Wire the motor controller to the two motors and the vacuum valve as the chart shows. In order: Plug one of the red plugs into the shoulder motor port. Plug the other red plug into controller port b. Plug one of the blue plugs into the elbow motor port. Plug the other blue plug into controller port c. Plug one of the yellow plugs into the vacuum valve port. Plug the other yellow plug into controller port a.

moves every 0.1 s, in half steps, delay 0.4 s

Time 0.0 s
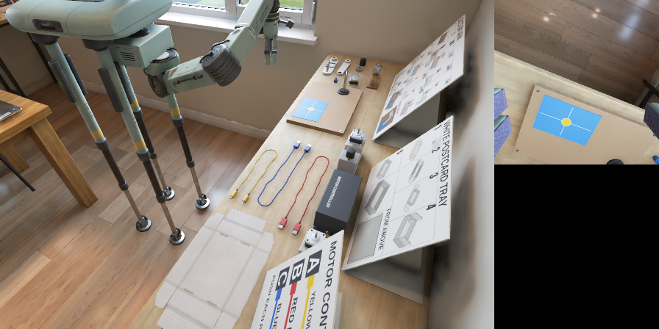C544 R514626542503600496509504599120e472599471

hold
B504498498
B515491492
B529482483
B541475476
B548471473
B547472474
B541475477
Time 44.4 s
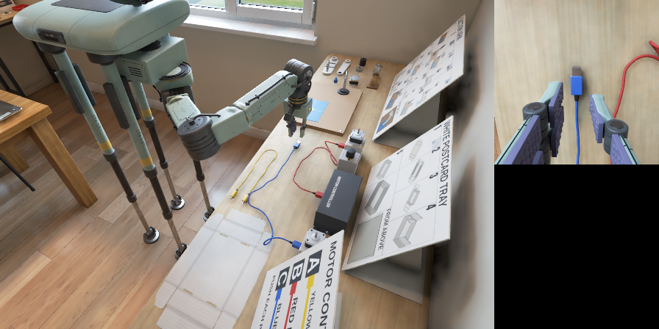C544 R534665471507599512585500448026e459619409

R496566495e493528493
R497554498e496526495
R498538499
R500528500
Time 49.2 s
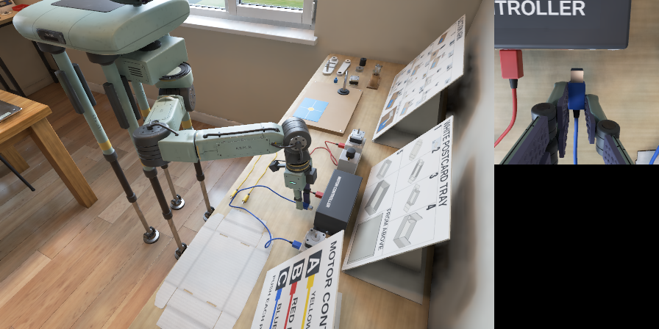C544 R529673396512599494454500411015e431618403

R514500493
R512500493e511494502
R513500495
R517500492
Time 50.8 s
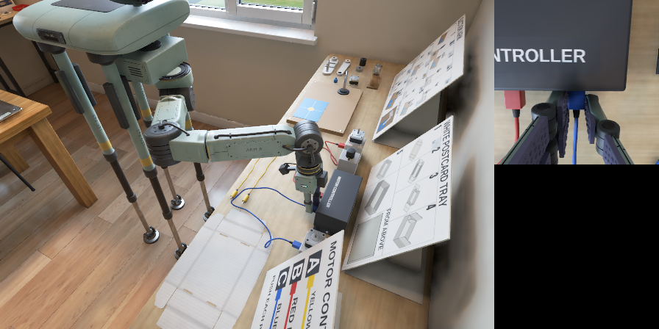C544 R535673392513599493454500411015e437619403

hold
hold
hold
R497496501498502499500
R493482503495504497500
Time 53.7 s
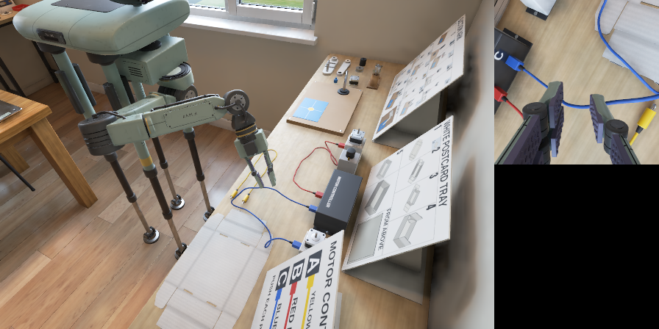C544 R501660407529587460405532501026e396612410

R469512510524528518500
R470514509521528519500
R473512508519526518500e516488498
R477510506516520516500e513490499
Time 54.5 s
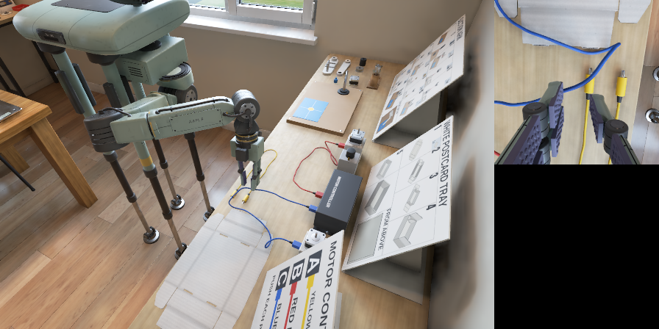C544 R489664410497599485410504543026e401609409

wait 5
R507500514
R515500532
R519508539
R515520534
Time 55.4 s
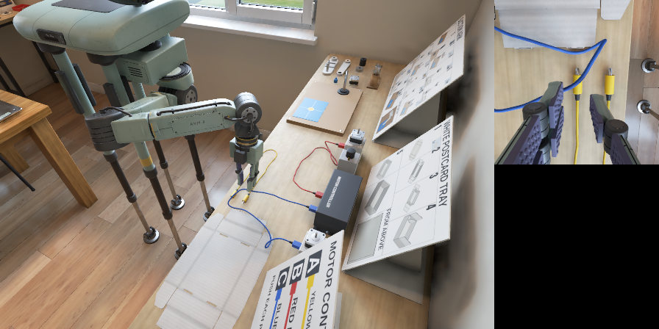C544 R488665411494599487411500546026e402609409

R508538517
R499552497e502520494
R488554478e485522497
R484548467
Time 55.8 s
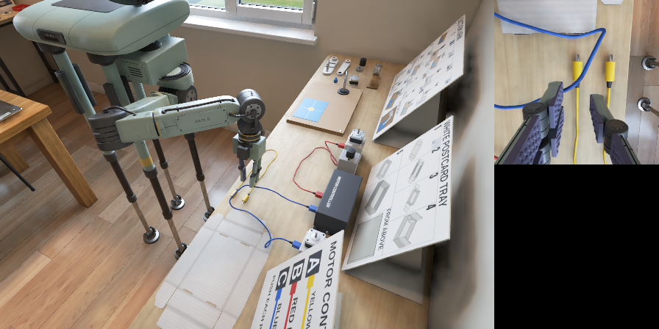C544 R490666417494599487411500546026e406609407

R484536470
R490524479
R493510488
hold
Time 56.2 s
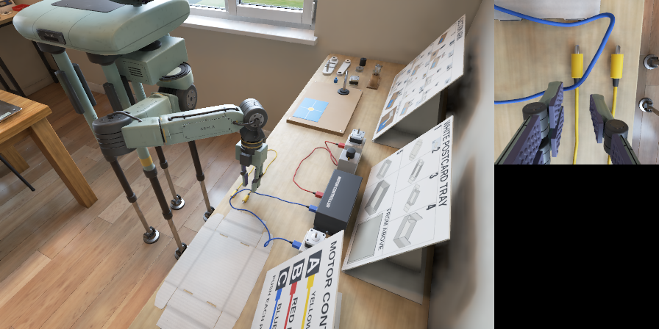C544 R490676415493599487411500546026e404614407

hold
R500504500500500500474
hold
hold
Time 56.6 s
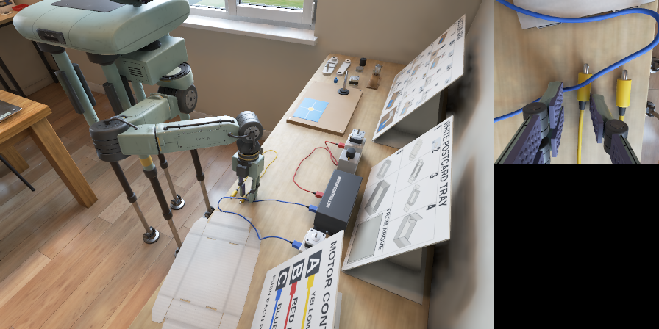C544 R488680411494599488411500546026e402616407

R497502501501500503500
hold
hold
hold
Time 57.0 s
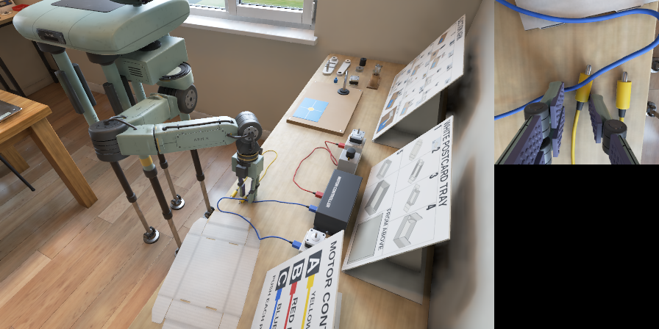C544 R488680411495599488411501546018e402616407

hold
hold
hold
hold
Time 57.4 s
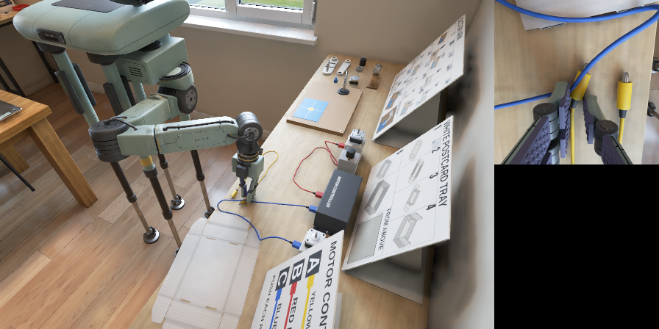C544 R488680411494599488411501546012e402616407

R496502502499500502514
hold
R499502502
hold
hold
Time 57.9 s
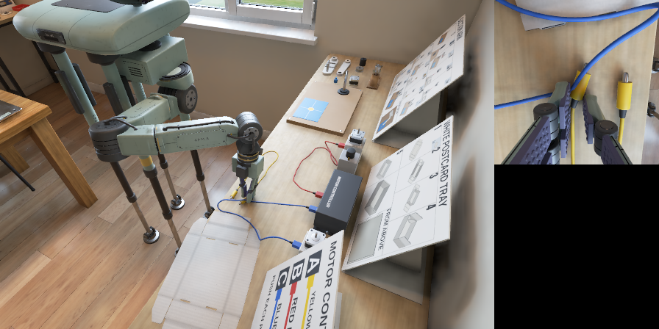C544 R488680411494599488411501546012e402616407

hold
R500488500
R500462500
R502430501
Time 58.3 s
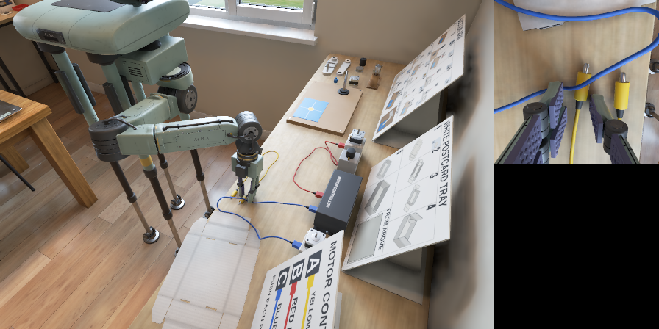C544 R488680411494599487411500546025e402616407

R504404505e504452512
R512402522e515446513
R523420545e530452508
R530448556502500501500e541464504
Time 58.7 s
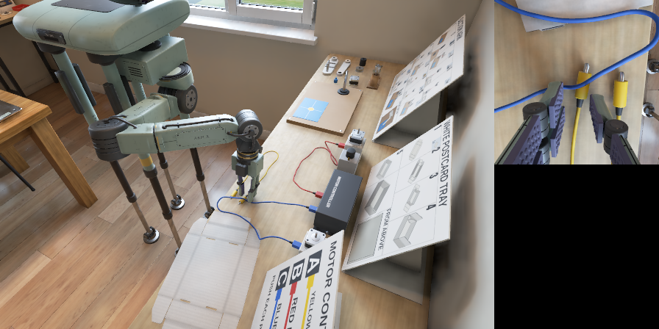C544 R488675411494599487411500546026e402613407

R527476550
R518494534
R508500517
hold
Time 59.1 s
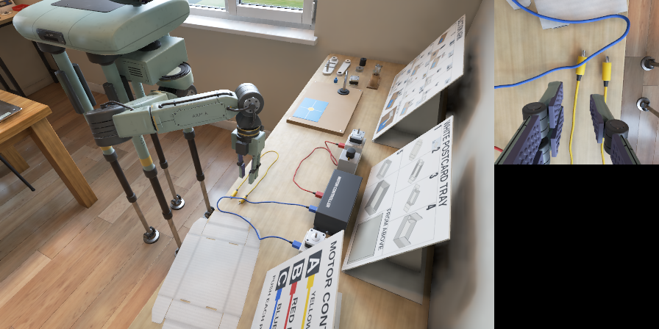C544 R491657417494599487411501546026e407603409

R500500500
hold
R499512497501502498500
R498530492505504496500
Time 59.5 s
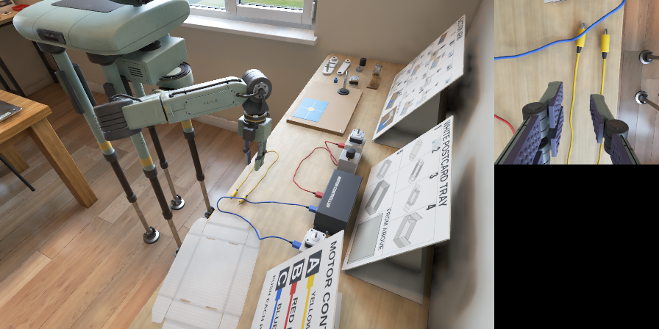C544 R494655424493599488411500546026e410602409

R496554485511508495500
R494576484514510493500
R494584484513510492500e471556490
R495578489512510493500e476546493
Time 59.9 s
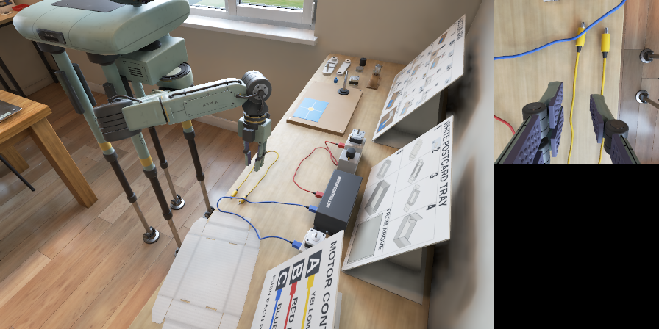C544 R494658423495599489412501547026e409604409

R497562493508508496500
R499546497
R498530499
R500512500
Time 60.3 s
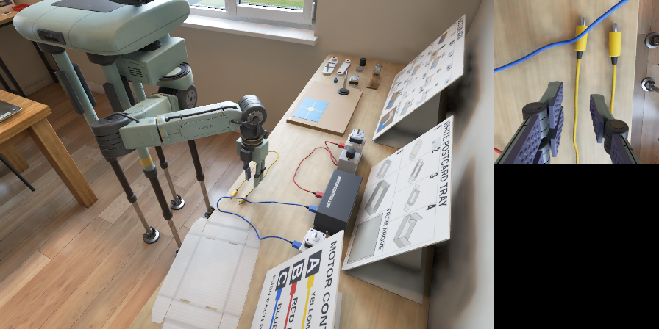C544 R493674420499600499415500553026e404615406

R500504500
R500502500500500500474
hold
hold
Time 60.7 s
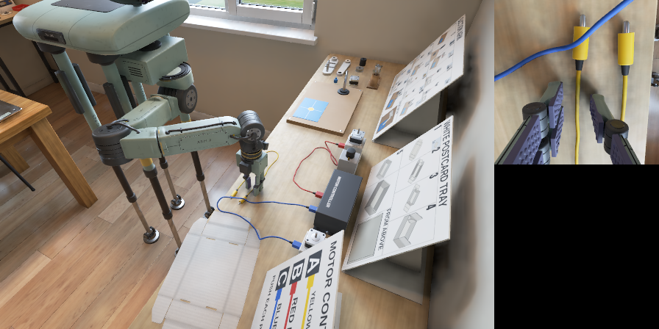C544 R492681419500600500416500555026e403619406

hold
hold
hold
hold
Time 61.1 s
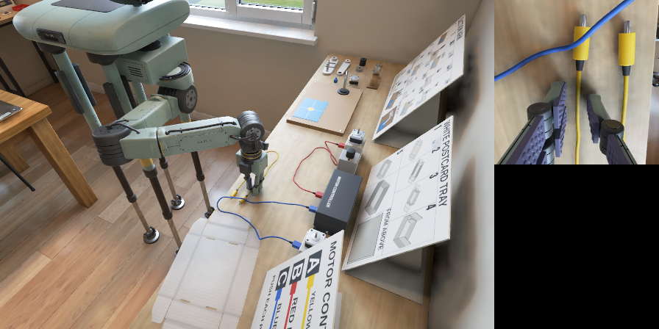C544 R492681419500600500416500555012e403619406

hold
R503498502
R510498517
R521496533
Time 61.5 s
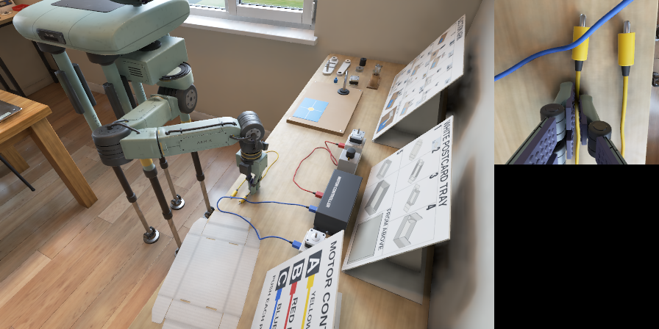C544 R492681419500600500416500555003e403619406

R532496548
R536496553
R531498547
R521500536501500498513e530488498
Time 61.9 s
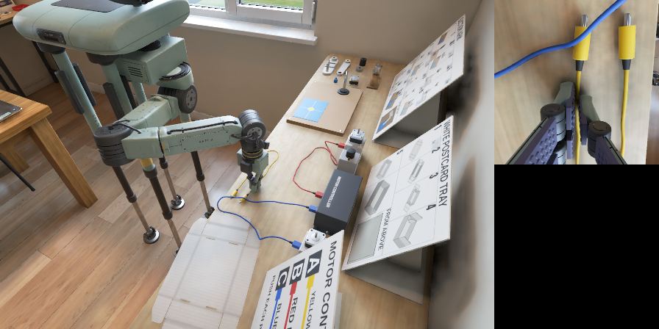C544 R494681422500600500416500555003e406618405

R511500519e514492500
hold
hold
R501498498500500500510
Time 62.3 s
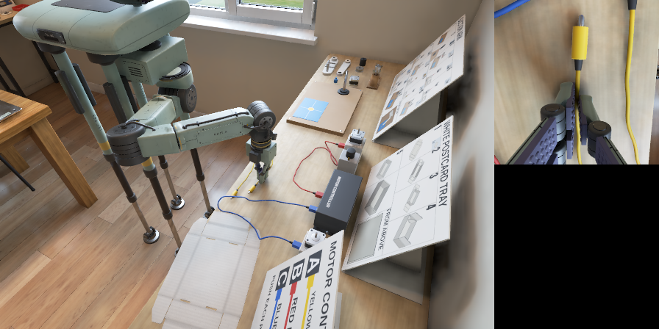C544 R501680432500600500416500555006e415617404

R500480500497500501500
R498458499496500502500
R491440492490500508500
R487438484485500512500
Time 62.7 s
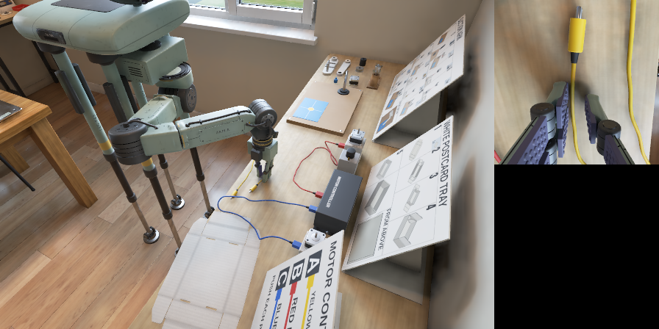C544 R501680433500600500416500555020e416616404

R485450480484500509500
R485468483488500507500
R489484488
hold
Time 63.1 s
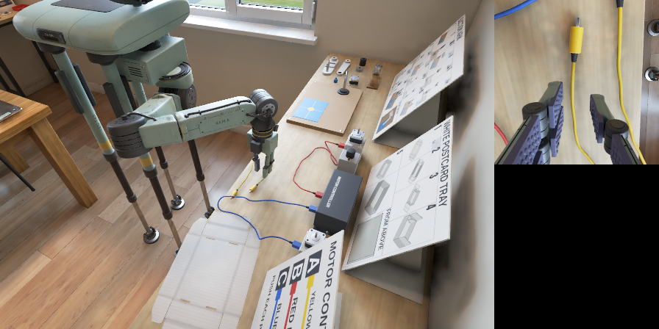C544 R500669431496600493416500555026e417609405

hold
hold
R496508492500502500500
R492516483500506500500
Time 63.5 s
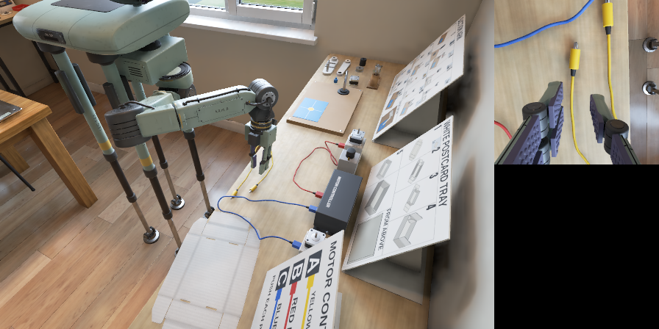C544 R498665429493599488416500555026e417605407

R488524475500510500500e484504502
R488530475500512500500
R488536478500510500500
R491540482500506500500
R495540489500504500500
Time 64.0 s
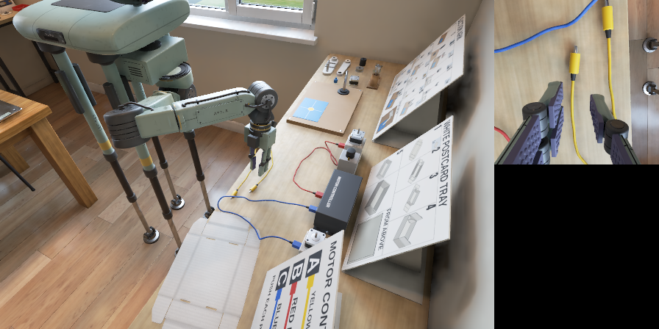C544 R497667426492599489418500557026e415606407

R498536496
R500528500
R500520500
R500510500
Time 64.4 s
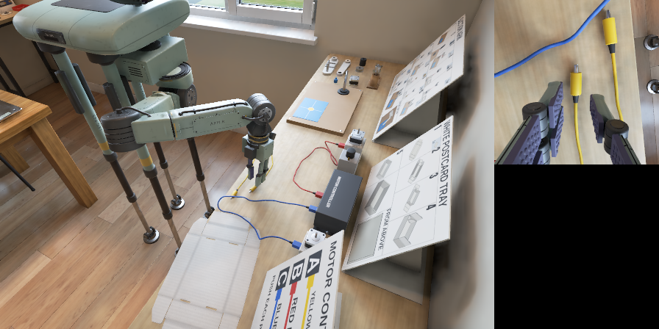C544 R494675422491599489422500562026e412610406

hold
hold
R500504500500500500474
hold
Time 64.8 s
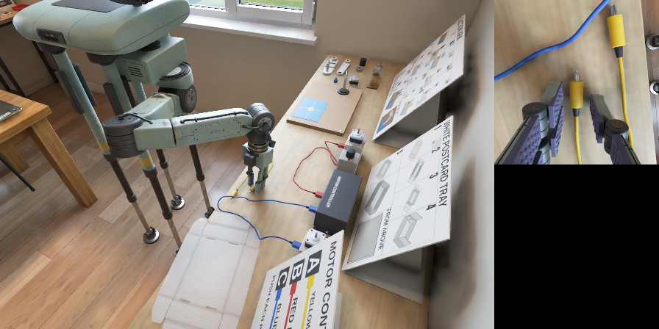C544 R494680422491599489422500563026e413612405

hold
hold
hold
hold
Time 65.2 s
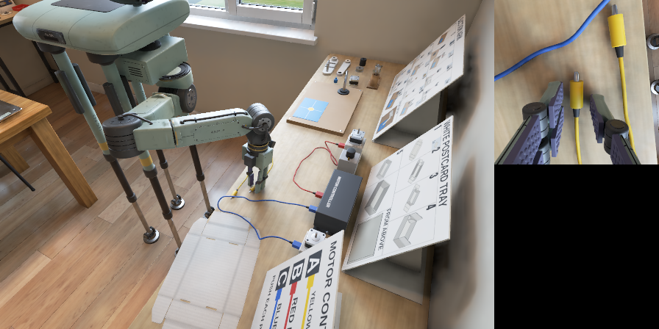C544 R495680422492599489422501563024e412612405

hold
hold
hold
hold
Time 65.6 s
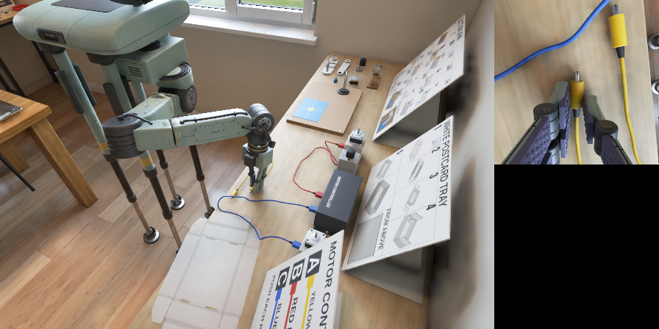C544 R495680422492599489422501563012e412613405

R500480500501494503500
R502458501501484503500
R507442504500474500500e500476507
R514446507500466500500e506476506
R526454515500462500500
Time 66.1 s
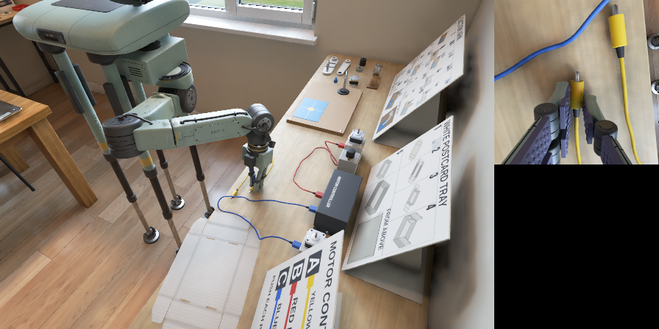C544 R494680422492599489422500562012e412612405

R539466521500462500500
R545478526500462500500
R549488528500462500500
R550496529500462500500
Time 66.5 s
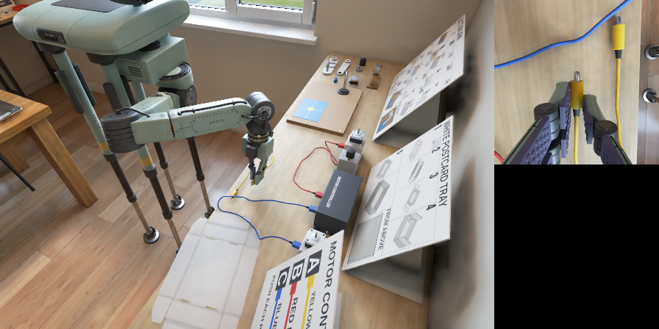C544 R496669423494599488411500545012e414608406

R551500527500462500500
R553502529501460498500e553506500
R553502529501460498500e549502502
R550502529498462499500
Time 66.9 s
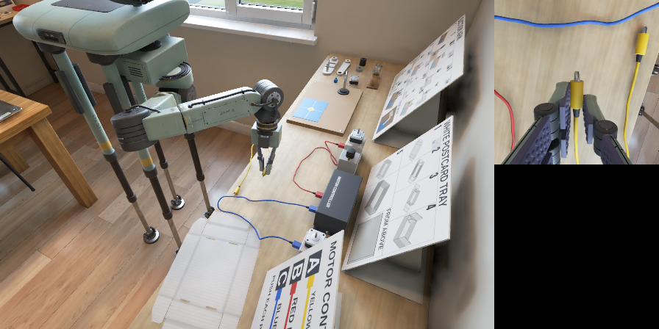C544 R506665429497599486402500519012e424608405

R550504529498462499500
R551504527501462498500
R551502527501462498500
R550502529500462500500
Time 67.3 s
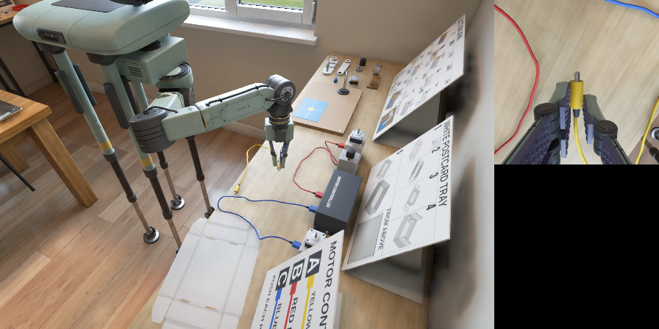C544 R517665434501599486400500491012e436609406

R550502529500460500500
R551502527501462498500
R551504527501460498500e547508512
R553506526498462499500e544504513
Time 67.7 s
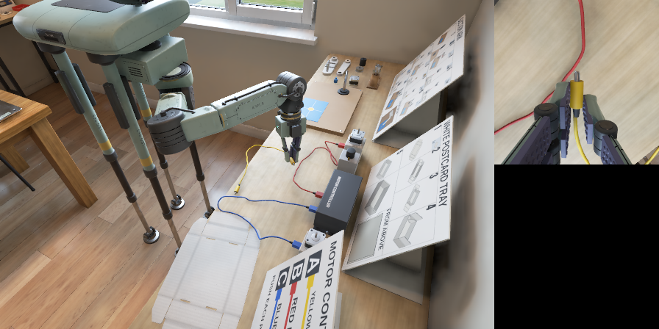C544 R527666440505599487407500464012e446612407

R553506521498462499500e540506512
R554510517501462498500
R554516510501462498500
R551520503501464498500
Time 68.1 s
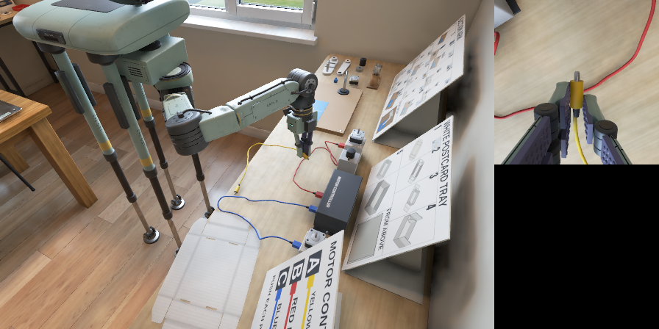C544 R538667446508599489421500439012e456614409

R547524495498466499500
R534522492498474499500
R523516491500482500500
R513508495
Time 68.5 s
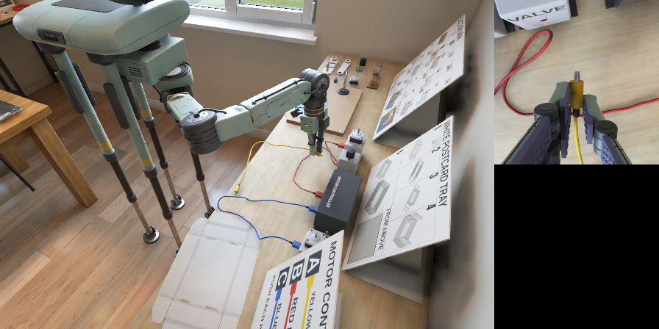C544 R549669449511599492440500420012e464618412

hold
R500500500499500497500
hold
R498500499500500500500
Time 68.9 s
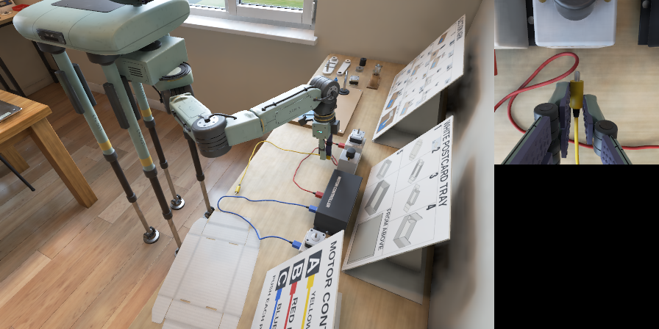C544 R556673448512599494455500411012e468621413

R501500498
R508500496
R516500491
R518500491e508494506
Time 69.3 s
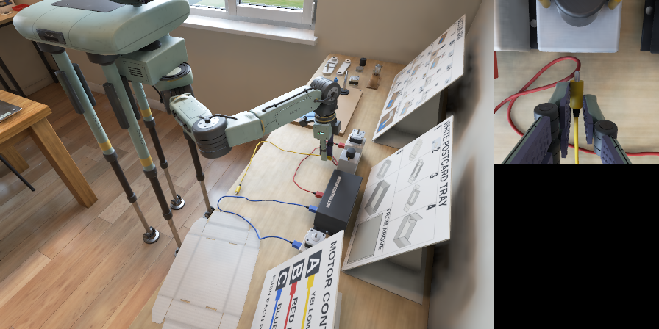C544 R556673448513599494455500411012e467621412

R516500491
R513500495
R512500493
R513500492
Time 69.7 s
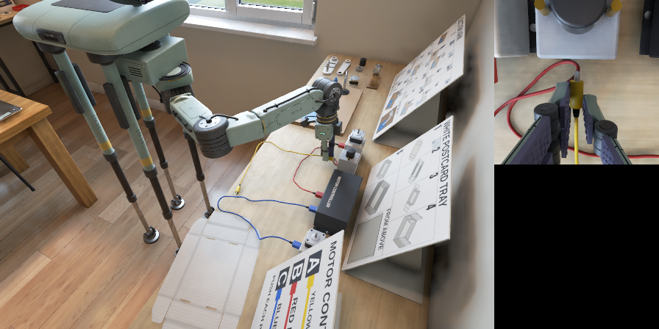C544 R558673446512599494455500411012e469621413

R514500493
R516502491
R517502490
R516502491
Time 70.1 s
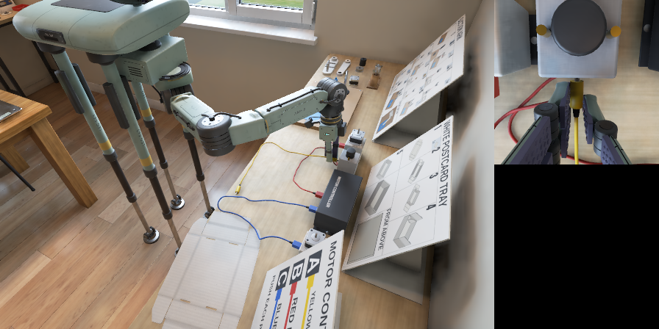C544 R561673445512599494455500411012e471621414

hold
R504502498
R497502501
R496502502499500497500
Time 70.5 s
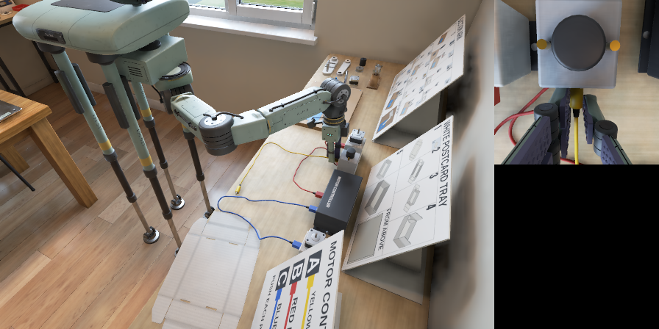C544 R562673444511599494455500411012e472621415

hold
R497500501
hold
R497500501500500500514
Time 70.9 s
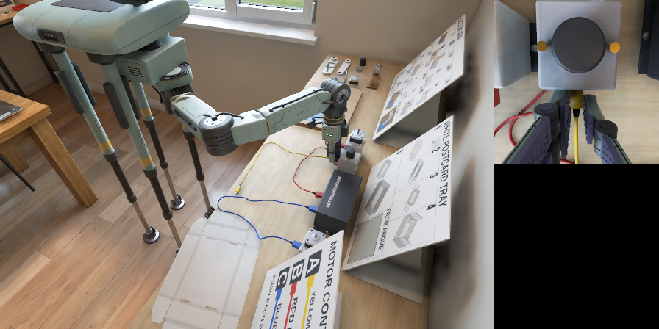C544 R562673444513599494455500411012e471621414

hold
hold
hold
R498496499
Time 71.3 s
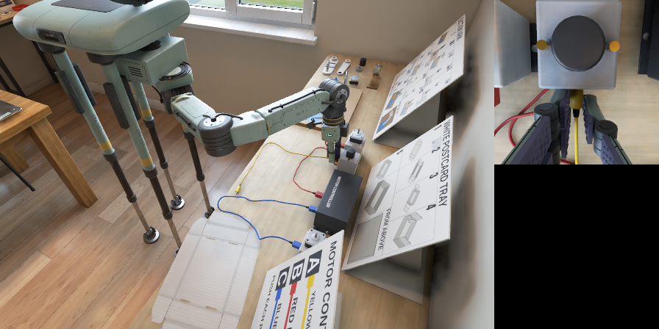C544 R562673445513599494455500411013e471621414

R492478504498504496500
R484456509497508491500
R470446516492516483500e460462488
R458450520491522474500e446462483
